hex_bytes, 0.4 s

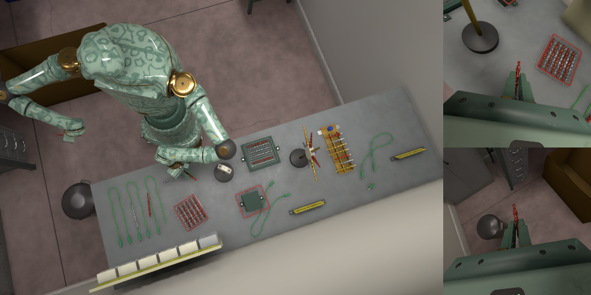R -801 1373 336, -64 77 1, 3 1 100, 8. L -149 1372 122, 49 78 -40, -61 -2 -79, 9. Base. Camera 1463, 1 98 19, 100 -1 0

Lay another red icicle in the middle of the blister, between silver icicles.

800800800800800800F3C8215C781486D7ED77CF0E800800800
